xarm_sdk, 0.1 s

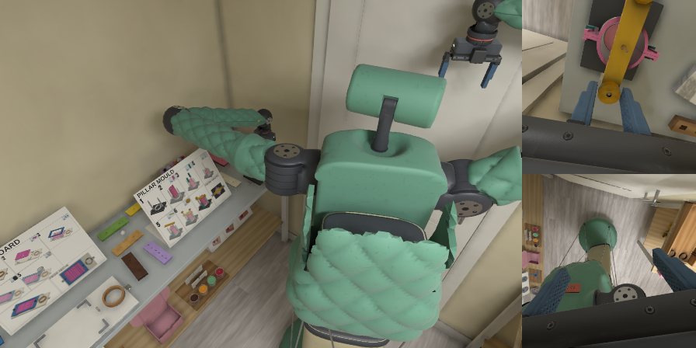R 347 -235 782, 0 0 -100, 0 -100 0, 110. L 717 456 134, -1 0 -100, 39 92 -1, 31. Base. Camera -651 135 1289, 70 18 -69, 21 -98 -4
right.set_servo_cartesian([347.4, -235.0, 782.1, 180.0, 0.1, 0.0])
right.set_gripper_position(850)
left.set_servo_cartesian([716.5, 455.6, 134.1, -179.7, -0.5, 157.2])
left.set_gripper_position(241)
base.move(0.0, 0.0, 0.0)

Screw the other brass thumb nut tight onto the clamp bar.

right.set_servo_cartesian([347.4, -234.9, 782.1, 180.0, 0.1, 0.0])
left.set_servo_cartesian([716.2, 455.6, 134.0, -179.7, -0.5, 157.1])
left.set_gripper_position(2)
